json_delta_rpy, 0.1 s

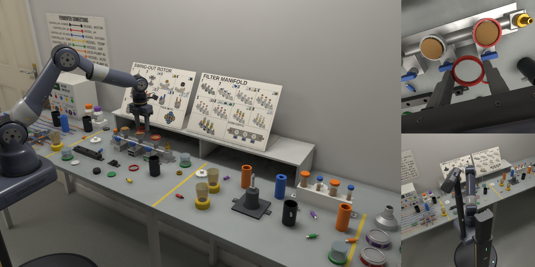R 551 -251 165, 0 0 -100, 0 -100 0, 48. Base. Camera -582 -1314 853, 76 49 -43, 54 -84 -1

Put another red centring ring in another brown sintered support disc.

{"arm": {"position": {"x": 0.0, "y": 0.6, "z": 0.2}, "grip": 0.34}, "base": {"forward": 1.7, "left": 10.1, "turn_left": 0.0}}
